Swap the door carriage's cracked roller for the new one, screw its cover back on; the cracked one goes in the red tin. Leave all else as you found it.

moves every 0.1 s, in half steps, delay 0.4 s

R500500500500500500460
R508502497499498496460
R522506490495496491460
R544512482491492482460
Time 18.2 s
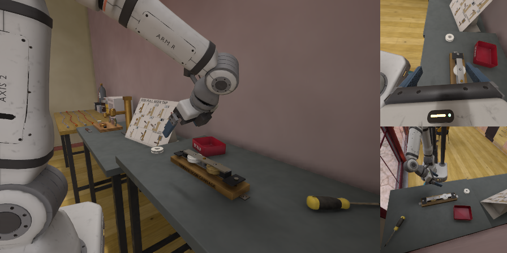C514 R494538389458568560574488566110e440457329

R564518472487486475461
R578522467485484469500
R585524465483484466500
R584524463482484464500
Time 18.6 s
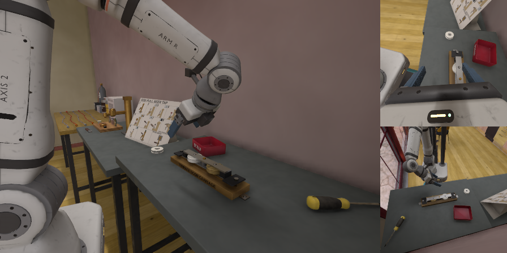C514 R499539387461572557572485568084e442457329

R584524463481482464500
R585524465481482466500
R586522466483482466500
R587522464482484464500
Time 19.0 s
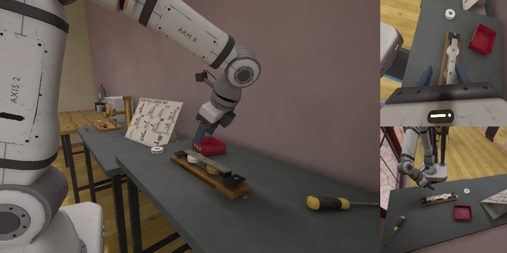C514 R515543380473586544559479578054e448459331

R587522464482484464500
R585524465482484464500
R586524466482482464500
R586524466482482464500
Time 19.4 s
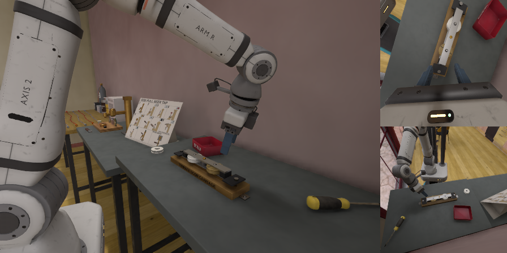C514 R533548373490595531544477587054e455461332

R586522466483484466500
R586524466483484466500
R584524467482484464500
R584528467482484464500
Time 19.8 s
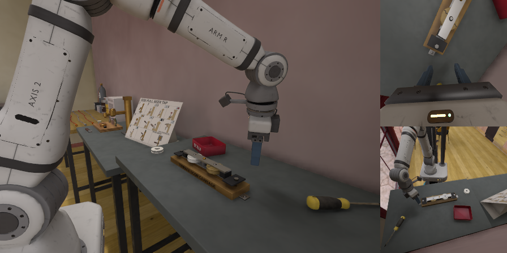C514 R550553366511598519527479594054e460463333

R582528468482484464500
R578534469482484464500
R573538471483484466500
R560536478485486471500
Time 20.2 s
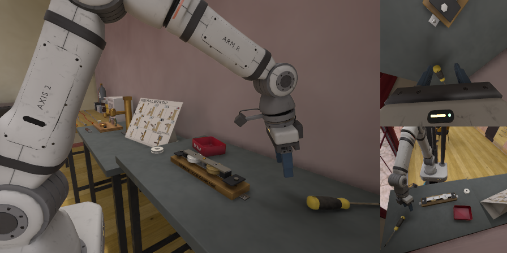C514 R568558359532594510512486598054e466465334

R543528484490490478500
R523516492493494486500
R509506495
hold
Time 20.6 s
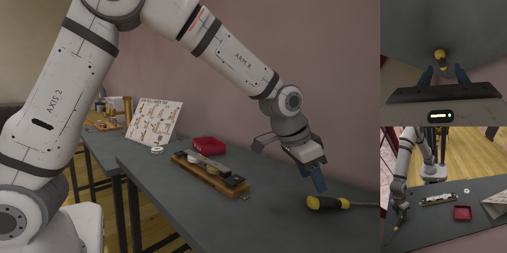C514 R583565353552585504498497600054e474469335

hold
hold
R499514503
R499528504502500499500
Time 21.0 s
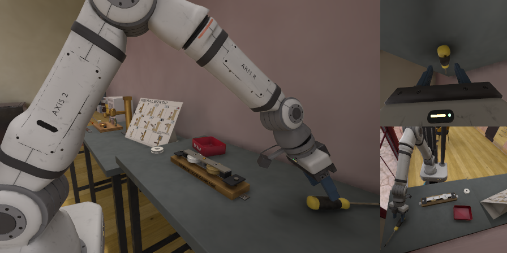C514 R586567352557582502496500600054e476470335

R498538507
R499540504
R499536503
R498530501
R498516501
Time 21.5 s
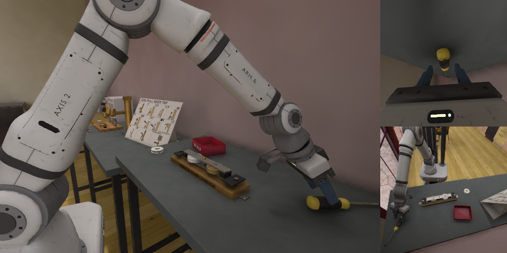C514 R586572353557582503496499600054e478471335

hold
hold
R500498500500500500497
hold
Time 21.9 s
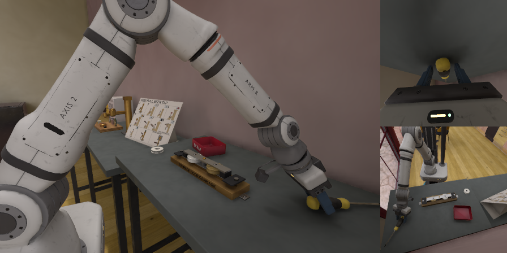C514 R586578353557582503496499600054e480473336

hold
R500500500500500500497
hold
R500500500500500500497
hold
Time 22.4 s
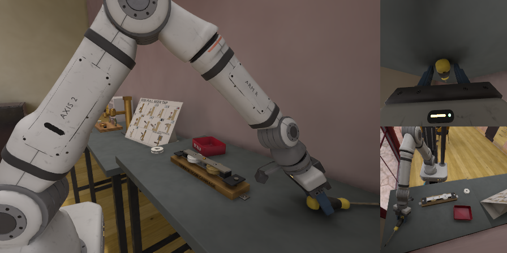C514 R586578353557582503496499600051e480473336

R500500500500500500497
hold
R500500500500500500497
hold
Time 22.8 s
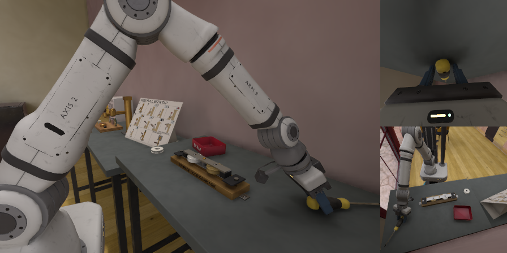C514 R586578353557582503496499600045e480473336

R500498500500500500497
hold
R500498500500500500497
hold
